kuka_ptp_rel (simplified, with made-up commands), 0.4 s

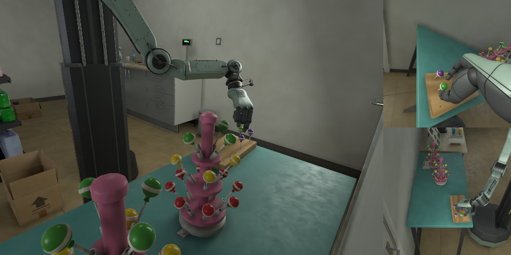R joints -72 25 66 -37 -94 93, 373 490 95, 0 0 -100, 92 -38 0, 21, tips 19 28 149, 20 86 150, 8 52 89, -13 49 80. Torso joints 794. Base. Camera 993 -219 418, -77 54 -35, 57 82 3

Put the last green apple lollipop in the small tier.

PTP_REL {A1 0.01, A2 0.21, A3 -1.53, A4 0.04, A5 1.05, A6 0.78}
GRIP(12.8)
SET_thumb({thumb_x 0.2, thumb_y 6.1, thumb_z 0.0})
SET_index({index_x 0.3, index_y -4.6, index_z 0.1})
